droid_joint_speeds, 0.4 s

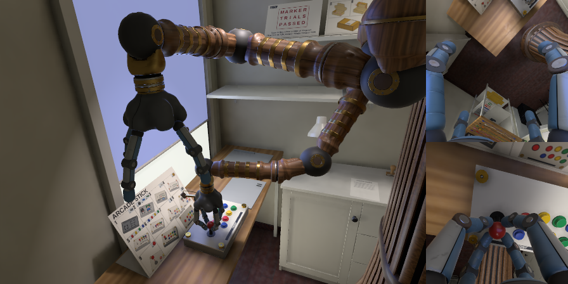R joints -64 37 55 66 -30 -89 135, 637 135 957, 0 1 -100, -51 -86 0, 30, tips 0 -24 179, 24 0 179, -1 26 179, -25 0 179. L joints -27 98 80 118 -102 -95 -2, 526 488 1449, 0 0 -100, 0 -100 0, 195, tips 0 110 179, 110 0 179, 0 -110 179, -110 0 179. Torso joints 643. Base. Camera 173 873 1722, 45 -80 -39, -88 -46 -7

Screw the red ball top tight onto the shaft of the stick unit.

[0.10, -0.06, -0.21, -0.01, 0.13, -0.06, -0.84, 0.81, 0.000, -0.012, -0.001, 0.012, 0.000, -0.001, 0.000, 0.014, -0.001, -0.011, 0.000, -0.001, 0.00, 0.00, 0.00, 0.00, 0.00, 0.00, 0.00, 0.00, 0.000, 0.000, 0.000, 0.000, 0.000, 0.000, 0.000, 0.000, 0.000, 0.000, 0.000, 0.000, 0.000, 0.000, 0.000, 0.000]
